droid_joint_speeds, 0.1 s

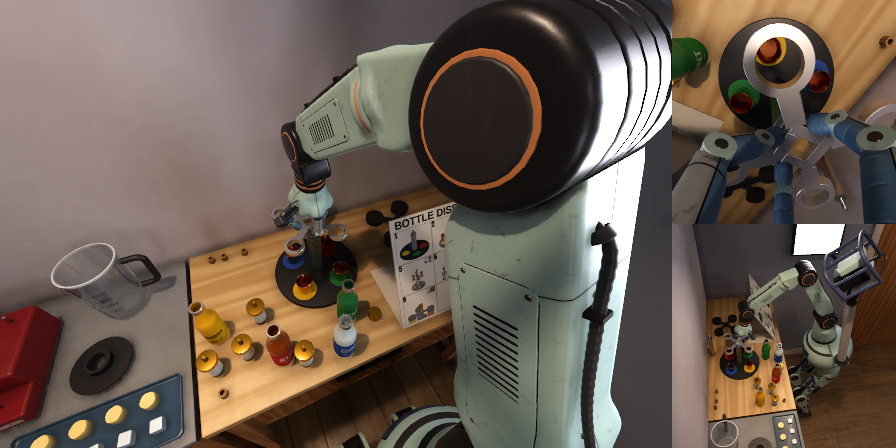R joints -8 14 104 -2 47 7, 479 61 222, 13 1 -99, 99 2 13, 30, tips 0 -7 144, 27 15 146, -27 15 146. Torso joints 282. Base. Camera 46 179 712, 63 -26 -73, -39 -92 0

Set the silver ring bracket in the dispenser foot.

[0.05, 0.04, 0.04, 0.02, -0.08, -0.06, 0.89, 0.000, 0.000, 0.000, 0.000, 0.000, 0.000, 0.000, 0.000, 0.000, 0.000, 0.000, 0.000, 0.00]
